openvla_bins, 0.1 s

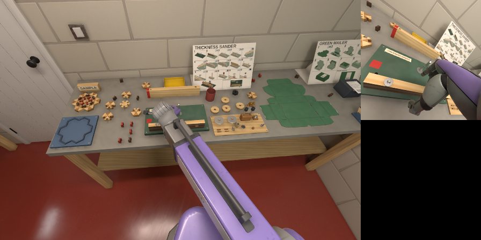R -57 -1 902, -1 61 80, 29 -76 58, 44, tips 15 5 122, 15 91 122, 7 36 86, -9 31 79, -18 32 70. Base. Camera 829, 0 -60 -80

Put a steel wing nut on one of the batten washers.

146 126 125 128 136 140 84 128 129 128 128 125 128 128 128 128 128 128 128 128 128 128 128 128 128
